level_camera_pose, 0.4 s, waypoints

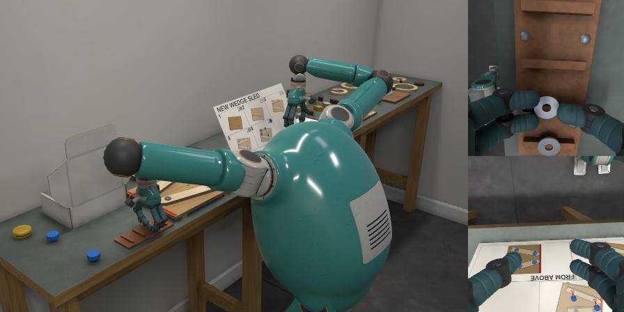R 236 697 1902, 0 100 0, -65 0 -76, 49, tips 0 -34 146, 12 32 147, -12 32 147. L -261 849 1406, 0 100 -1, -75 1 66, 15, tips 0 18 129, 12 -14 131, -12 -14 131. Base. Camera 865, 0 40 92, 100 0 0
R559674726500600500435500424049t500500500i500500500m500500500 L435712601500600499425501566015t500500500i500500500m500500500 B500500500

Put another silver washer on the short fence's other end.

R559674726500600500436500424049 L435712601500600499425501566000t500496498i500503498m500503498
